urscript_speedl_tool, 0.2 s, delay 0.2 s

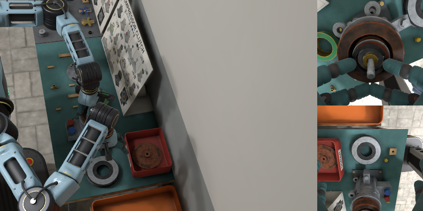R -11 1317 685, 0 100 0, -96 0 -27, 112, tips 19 -76 125, 19 77 125, -19 76 125, -19 -77 125. L -71 1389 892, 0 100 0, -24 0 -97, 31, tips 19 23 109, 19 -25 110, -19 -5 107, -19 5 107. Base. Camera 1553, 11 82 55, 99 -13 0

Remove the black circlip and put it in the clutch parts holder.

speedl(in_tool([0.000, 0.000, 0.000, 0.00, 0.00, 0.00]), a=5) # right
rq_move(0) # right
set_thumb([0.000, 0.000, 0.000]) # right
set_index([0.000, 0.000, 0.000]) # right
set_middle([0.000, 0.000, 0.000]) # right
set_ring([0.000, 0.000, 0.000]) # right
speedl(in_tool([0.001, 0.001, -0.007, 0.00, 0.00, 0.00]), a=5) # left
rq_move(218) # left
set_thumb([0.000, 0.000, 0.000]) # left
set_index([0.000, 0.005, -0.005]) # left
set_middle([0.000, 0.006, 0.000]) # left
set_ring([0.000, 0.000, 0.000]) # left
set_base([0.000, 0.000, 0.00])
